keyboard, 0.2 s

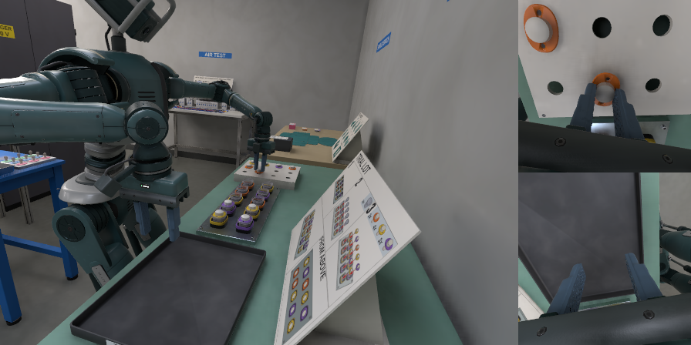R -170 283 467, 3 99 11, -97 0 24, 50. L 27 353 1137, 0 100 0, 88 0 -48, 22. Base. Camera 414, 2 31 95, 100 -7 0

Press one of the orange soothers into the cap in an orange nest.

L> r24 s1 x10
